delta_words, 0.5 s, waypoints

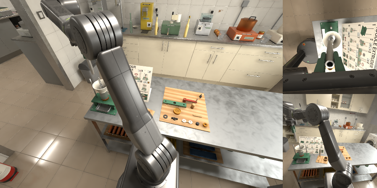R -314 311 624, 1 100 0, 22 0 98, 19. Base. Head 13 45. Camera 762, 0 71 71, 100 0 0

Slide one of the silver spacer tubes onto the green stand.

R left 49 down 22 away 23 tipaway 0 close 19 B500500500
